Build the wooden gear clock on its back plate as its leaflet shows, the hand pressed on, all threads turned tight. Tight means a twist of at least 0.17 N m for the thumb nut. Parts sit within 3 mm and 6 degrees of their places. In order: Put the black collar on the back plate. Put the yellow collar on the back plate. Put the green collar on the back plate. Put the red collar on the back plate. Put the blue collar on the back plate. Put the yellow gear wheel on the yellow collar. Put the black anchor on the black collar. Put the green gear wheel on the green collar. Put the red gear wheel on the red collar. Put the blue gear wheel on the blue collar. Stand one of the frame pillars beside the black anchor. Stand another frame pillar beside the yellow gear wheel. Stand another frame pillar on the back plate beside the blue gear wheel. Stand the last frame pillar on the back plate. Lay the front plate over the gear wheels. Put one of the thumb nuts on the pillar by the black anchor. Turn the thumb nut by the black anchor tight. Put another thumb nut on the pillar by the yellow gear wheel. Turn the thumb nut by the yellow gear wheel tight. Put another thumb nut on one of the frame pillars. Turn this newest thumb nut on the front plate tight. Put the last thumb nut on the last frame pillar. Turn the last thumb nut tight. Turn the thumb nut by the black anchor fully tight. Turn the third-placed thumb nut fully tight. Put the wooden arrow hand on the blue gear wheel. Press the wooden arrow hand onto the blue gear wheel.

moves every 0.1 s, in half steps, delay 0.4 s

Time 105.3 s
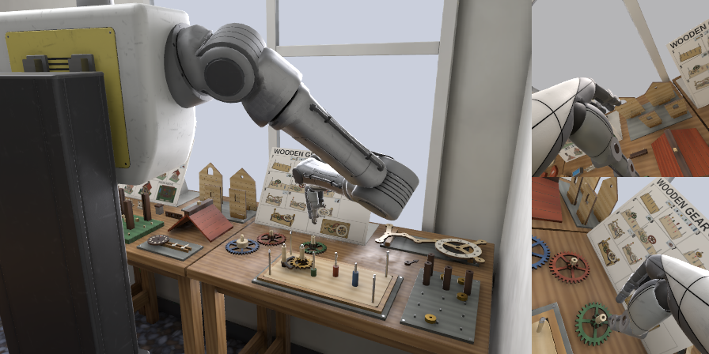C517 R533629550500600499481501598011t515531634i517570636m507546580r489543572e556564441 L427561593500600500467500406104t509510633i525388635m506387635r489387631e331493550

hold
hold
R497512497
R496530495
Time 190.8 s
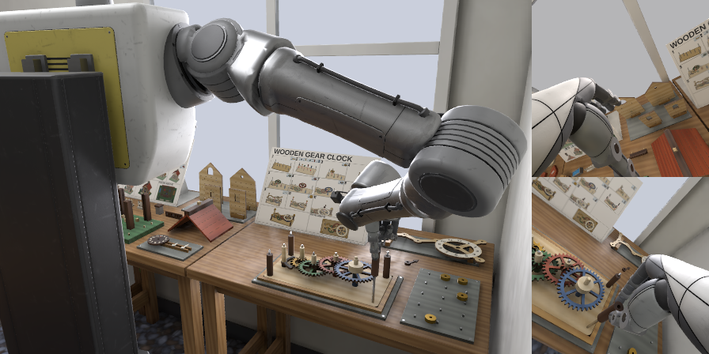C517 R561616467500600502549499587003t516537634i517564635m507548568r489547560e554533362 L427561593500600500467500406104t509510633i525388635m506387635r489387631e331493550

R497498499t500513496
Rt500514496
Rt500514496
R499504498t500514496
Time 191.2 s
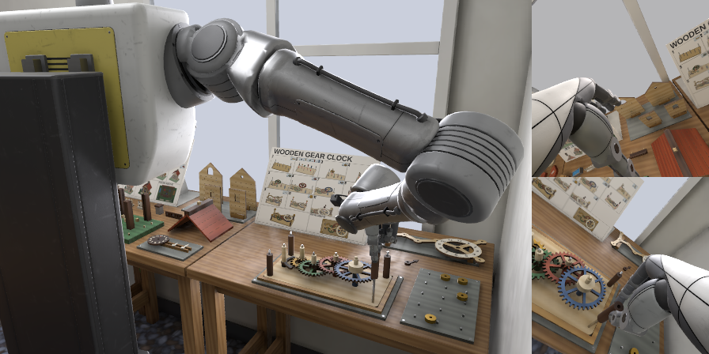C517 R561618467500600502549498587003t516537634i517564635m507548568r489547560e554535362 L427561593500600500467500406104t509510633i525388635m506387635r489387631e331493550

R499510498t500514496
R497516499t500514495
R497524497t500514496
R497522499t500514495
R499522498t499514496
R499524498t499514495
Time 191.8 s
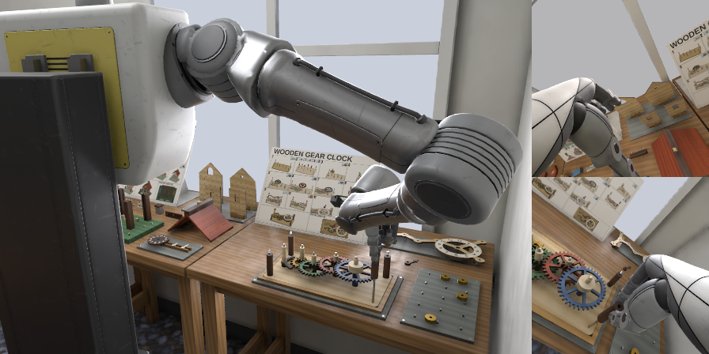C517 R561619467500600502549499587003t516536634i517564635m507548568r489547560e553537362 L427561593500600500467500406104t509510633i525388635m506387635r489387631e331493550

R497528499t499514496e495522509
R497538499t499514495
R497544499t499514496
R499542498t499514495
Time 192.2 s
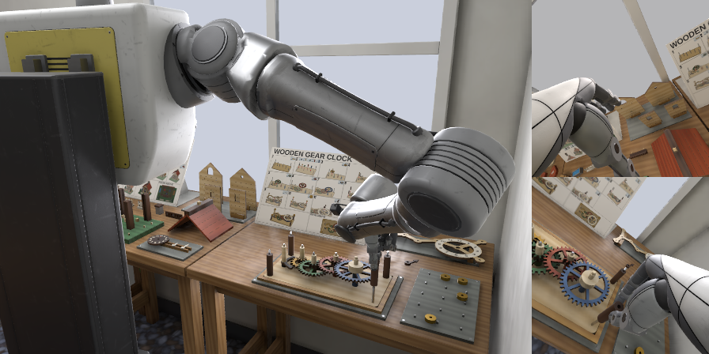C517 R561624467500600502549498587003t516536634i517564635m507548568r489547560e551541362 L427561593500600500467500406104t509510633i525388635m506387635r489387631e331493550

R498532496t499514496
R497518499t499514496
Rt499514496
Rt499514496
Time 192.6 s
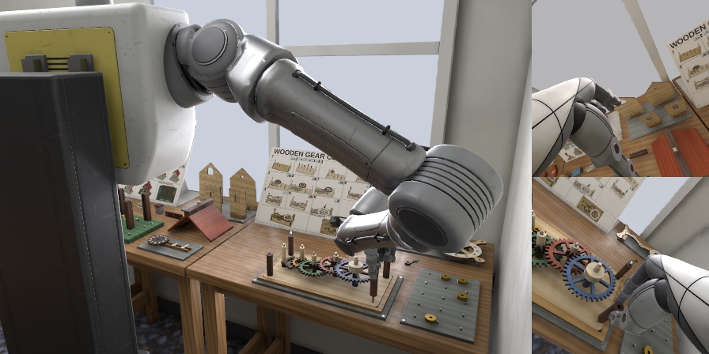C517 R561632467500600502549499587003t516536634i517564635m507548568r489547560e548547363 L427561593500600500467500406104t509510633i525388635m506387635r489387631e331493550

Rt499514495
Rt500511497i502490497
Rt500504499i501497499
Rt500499500i500501500
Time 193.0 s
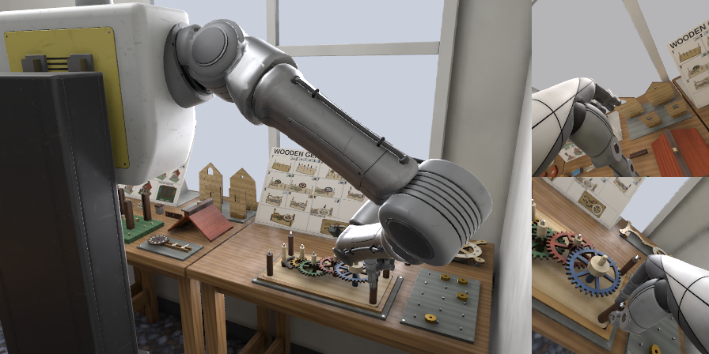C517 R561636467500600502549498587003t516536634i517564635m507548568r489547560e547549364 L427561593500600500467500406104t509510633i525388635m506387635r489387631e331493550

hold
Rt500499500i500501500
R499498498t500499500i500501500
Rt499497500i499503500
Rt499493500i499507500m500499503r500498503
Rt499494500m500500505r500497507
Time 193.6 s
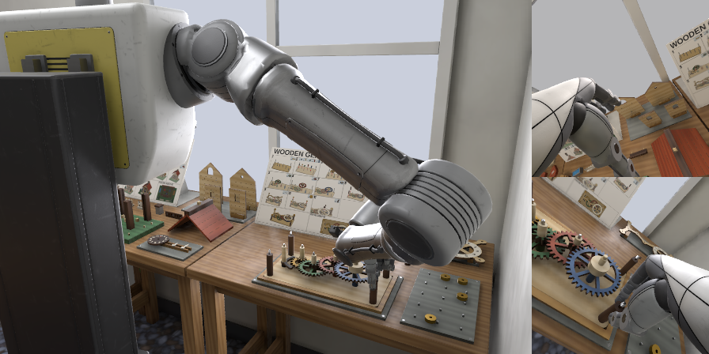C517 R561636467500600502549498587006t516535634i517566635m507548568r489547560e547550364 L427561593500600500467500406104t509510633i525388635m506387635r489387631e331493550

Rm500497506r500497508
Rm500499507r500498507
Rm500500505r500499505
R499494498m500501505r500500503
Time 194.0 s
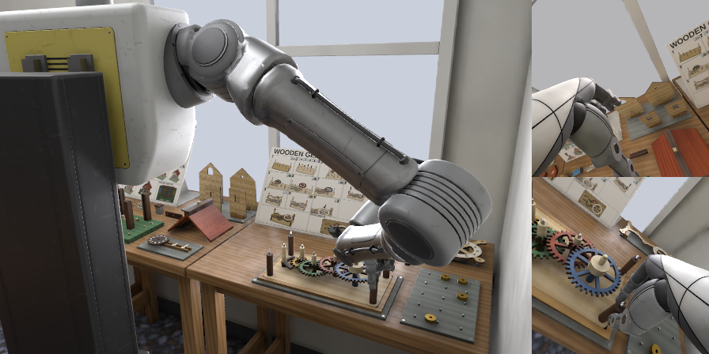C517 R561636467500600502549498587014t515529634i516572635m507548570r489545563e547550364 L427561593500600500467500406104t509510633i525388635m506387635r489387631e331493550

R499474498
R497452499
R497438499m499500502
R497440499
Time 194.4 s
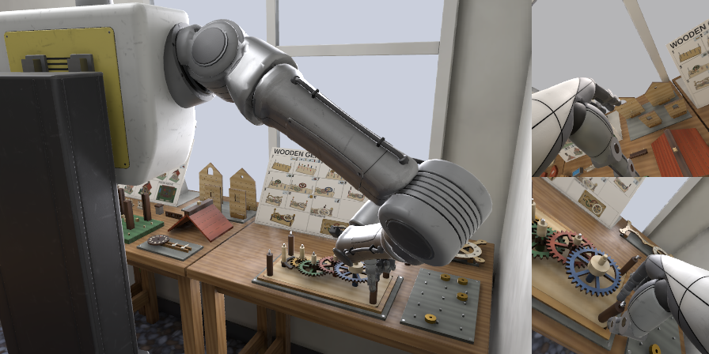C517 R561636467500600502549498587016t515528634i516573635m507547577r489543570e547549363 L427561593500600500467500406104t509510633i525388635m506387635r489387631e331493550

R497460499
hold
hold
hold
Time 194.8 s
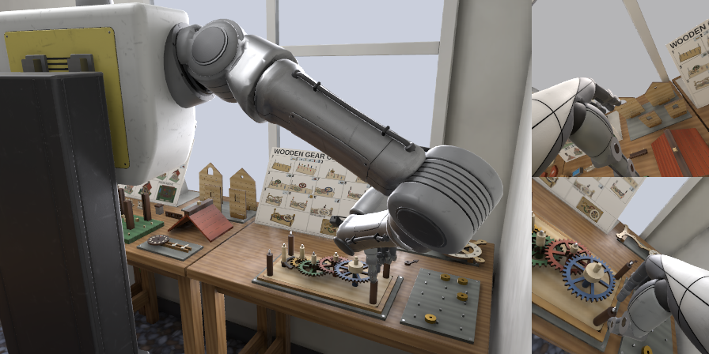C517 R561626467500600502549498587016t515528634i516573635m507546580r489543571e551541362 L427561593500600500467500406104t509510633i525388635m506387635r489387631e331493550

Rt500499500i500502501
Rt498491501i501512502m500501512
Rt496478502i503524502m499514536
Rt495468499i506532499m498546551
Rt495471498i506525498m498561542
